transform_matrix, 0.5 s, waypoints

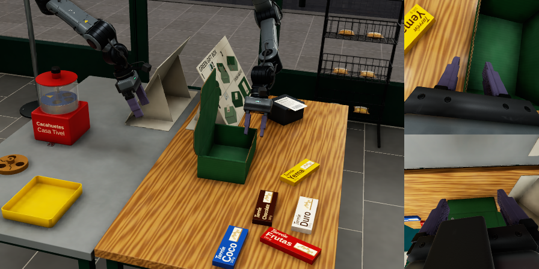R 397 0 177, -7 40 -92, -98 -18 -1, 94. L 315 389 100, 58 2 -81, 4 -100 1, 45. Base. Camera 1928 640 948, -85 -23 -47, -27 96 2
right matrix: 0.169 -0.983 -0.067 0.397 -0.901 -0.181 0.395 0.000 -0.401 -0.006 -0.916 0.177; gripper: 0.094
left matrix: 0.812 0.042 0.582 0.315 0.039 -0.999 0.018 0.389 0.583 0.008 -0.813 0.100; gripper: 0.045
base: 0.000 0.000 0.000

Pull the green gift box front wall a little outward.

right matrix: 0.169 -0.983 -0.067 0.397 -0.900 -0.182 0.396 0.001 -0.401 -0.006 -0.916 0.177
left matrix: 0.810 0.039 0.585 0.316 0.033 -0.999 0.021 0.390 0.586 0.002 -0.810 0.067; gripper: 0.005
